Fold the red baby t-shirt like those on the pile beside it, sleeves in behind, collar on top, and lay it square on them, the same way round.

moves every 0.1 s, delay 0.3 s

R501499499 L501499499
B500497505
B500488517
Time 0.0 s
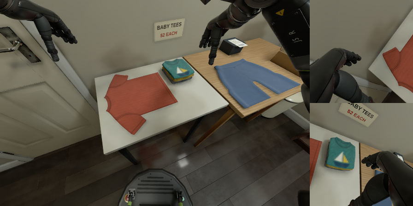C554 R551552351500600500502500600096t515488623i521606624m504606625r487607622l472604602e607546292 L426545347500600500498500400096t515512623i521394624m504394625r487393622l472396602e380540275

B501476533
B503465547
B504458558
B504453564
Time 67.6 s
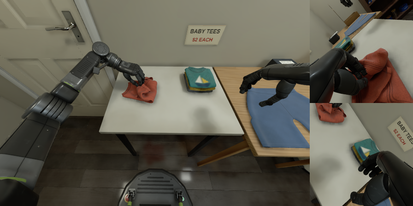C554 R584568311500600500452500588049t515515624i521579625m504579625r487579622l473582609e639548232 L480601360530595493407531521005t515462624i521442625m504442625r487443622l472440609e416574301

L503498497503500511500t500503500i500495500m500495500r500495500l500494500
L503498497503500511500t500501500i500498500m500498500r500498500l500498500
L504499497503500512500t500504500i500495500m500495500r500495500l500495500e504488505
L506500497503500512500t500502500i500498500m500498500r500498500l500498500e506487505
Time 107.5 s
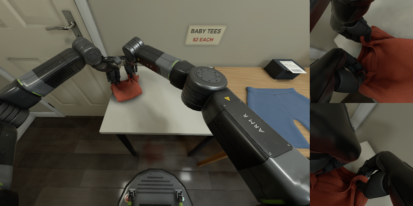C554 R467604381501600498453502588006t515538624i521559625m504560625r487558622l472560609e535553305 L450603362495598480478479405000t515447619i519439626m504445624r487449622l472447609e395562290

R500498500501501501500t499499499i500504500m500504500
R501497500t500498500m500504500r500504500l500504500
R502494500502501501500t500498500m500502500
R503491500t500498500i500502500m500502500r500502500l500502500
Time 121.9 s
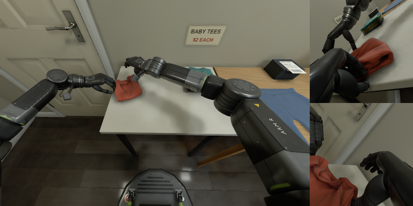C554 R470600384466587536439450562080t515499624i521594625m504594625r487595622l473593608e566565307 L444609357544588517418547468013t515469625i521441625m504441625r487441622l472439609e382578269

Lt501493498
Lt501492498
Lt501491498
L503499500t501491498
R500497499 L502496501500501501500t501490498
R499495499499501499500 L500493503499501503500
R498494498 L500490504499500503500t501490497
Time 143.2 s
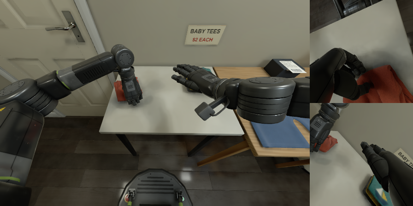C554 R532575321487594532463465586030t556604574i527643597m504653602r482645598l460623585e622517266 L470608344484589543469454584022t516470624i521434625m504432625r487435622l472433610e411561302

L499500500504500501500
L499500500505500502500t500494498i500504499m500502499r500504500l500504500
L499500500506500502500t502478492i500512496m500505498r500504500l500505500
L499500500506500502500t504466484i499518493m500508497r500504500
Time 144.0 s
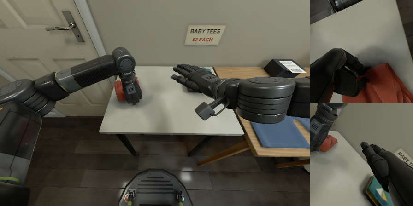C554 R532575322487594532463465586030t556604574i527643597m504653602r482645598l460623585e622517267 L469609345480582553472443577001t515458621i521443624m504441623r487442622l472440610e410561302

L499502500506500503500t505471483i500521492m501507498r500502500
R499499500 Lt506470483
L498502501501500500500i504521491r500502500l500502500
Lt506468482i504522491m500507497r500502500
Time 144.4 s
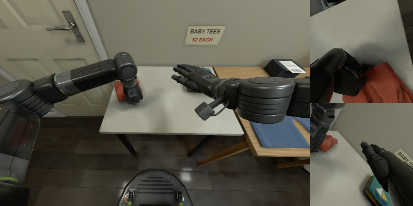C554 R532575322487594532463465586030t556604574i527643597m504653602r482645598l460623585e622517267 L470609346477573564474432569000t514457621i516442624m504444622r487444622l472442610e409560302

hold
L499502500500500501500
Li503523490m501508497r500501500l500501500
Lt506468481
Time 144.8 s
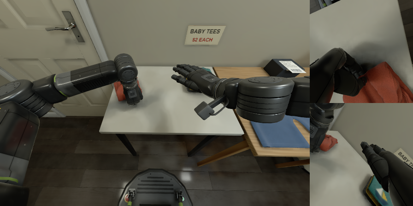C554 R532576322487594532463466586030t556604574i527643597m504653602r482645598l460623585e622517267 L469609346477572566475430567000t514457622i516442625m504445623r487446622l472444610e409560301

L499501500r500501500l500502500
Lt504467481r500501500
Li499524489r500501500
Lm500507497
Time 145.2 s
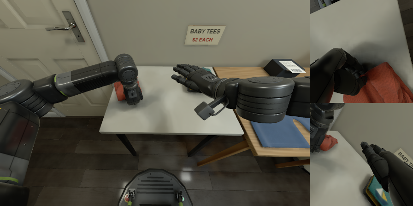C554 R532575322487594532463465586030t556604574i527643597m504653602r482645598l460623585e622517267 L469609346477572566475430567000t517457622i520442625m504446623r487447622l472445610e409560301

L499499499i499525489r500501500
L499496499t504467480r500501500l500501500
L499492499501500500500
L499489499m501508496r500501500
L499487498501500501500e500491501
L500486498501500501500e502490502
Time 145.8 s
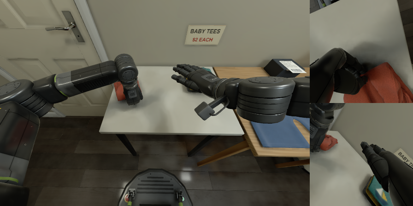C554 R532575322487594532463465586030t556604574i527643597m504653602r482645598l460623585e622517267 L469609346476572566476430567000t517456622i520441626m504447623r487449622l472447610e409560301

L500485499
L500485500
L499484501
L499484501499500499500
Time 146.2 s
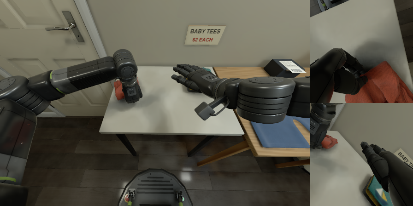C554 R532575322487594532463465586030t556604574i527643597m504653602r482645598l460623585e622517267 L469604345476570567476429566000t517456622i520442626m504447624r487450622l472448610e409557302

L498484501498500499500
L498485502498500499500
L498486503498500499500
L498487504
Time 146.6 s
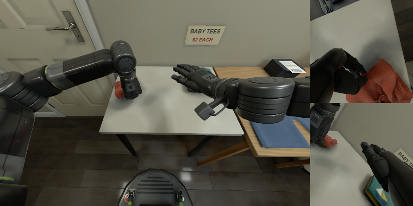C554 R532575322487594532463465586030t556604574i527643597m504653602r482645598l460623585e622517267 L469597346476571566476430567000t517456622i520442626m504447624r487450622l472448610e409554302

L499489503498500500500
L499490502
L499493502
hold
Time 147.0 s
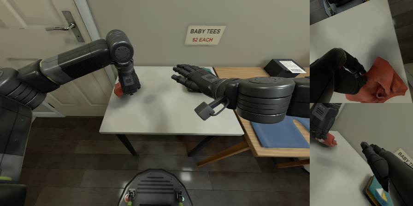C554 R532575322487594532463465586030t556604574i527643597m504653602r482645598l460623585e622517267 L468592347477573564475432569000t517456622i520442626m504447624r487450622l472448610e409552302

hold
hold
hold
hold
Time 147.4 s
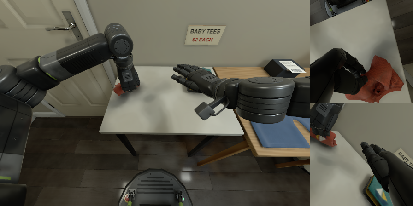C554 R532575322487594532463465586030t556604574i527643597m504653602r482645598l460623585e622517267 L468589348477574563475433570000t517456622i520442626m504447624r487450622l472448610e410550303

R501499499 L499496500499500499500
R503498499 L498493501
R505498499 L498491501499499499500
R505498499 L498492501499499500500
R505498499 L498491502499500500500
R506498499e507510495 L498490502499500499500
R507498499500499500500e509512493 L498489502498500499500e501490500
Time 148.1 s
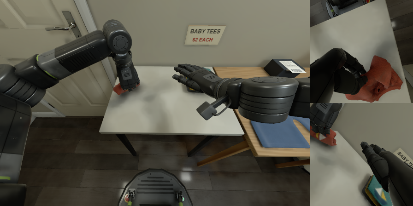C554 R533575322487594532463465586030t556604574i527643597m504653602r482645598l460623585e623518265 L468587349478575562474434571000t517456622i520442626m504447624r487450622l472448610e410550303

R507498499e509511492 L497489503e501487500
R508497499 L498488503499499500500e502487500
R508497499 L498488503498499499500e502489500
R508497499 L498486503498500499500e502490500
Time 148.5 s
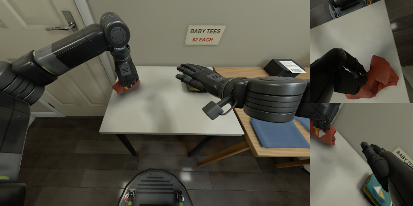C554 R536575321486594532463466586030t556604574i527643597m504653602r482645598l460623585e626521262 L467584350478577560473436572000t517456622i520442626m504447624r487450622l472448610e411547303

R508498499 L498488503498500499500i500526488e503494501
R508497499500499500500 L499487503498499499500e506491502
R509496499e507510490 L499486503498499499500e505487501
R510497498e508513490 L500485503498499499500e506484501
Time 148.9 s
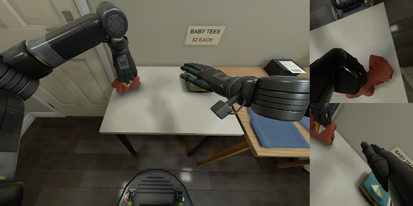C554 R539574322486594532463465586030t556604574i527643597m504653602r482645598l460623585e629524258 L466579352478579558472438574000t517456622i520442626m504447624r487450622l472448610e412542303

R510498499e507513490 L500485503497498499500e508486501
R510497499e506510490 L501483504497496498500e508485501
R510497499500499500500 L501483504497494498500e509483500
R510497499 L501482504496494498500
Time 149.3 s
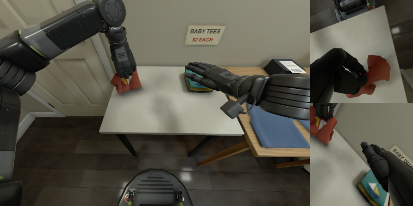C554 R543573321486594532462465586030t556604574i527643597m504653602r482645598l460623585e632528254 L466574353479581555471441575000t517456622i520442626m504447624r487450622l472448610e413537303

R510497499 L501481505496494498500
R510497499 L502481505496494498500
R510496499500499500500 L501482505496494498500
R510496499 L501483505496493497500
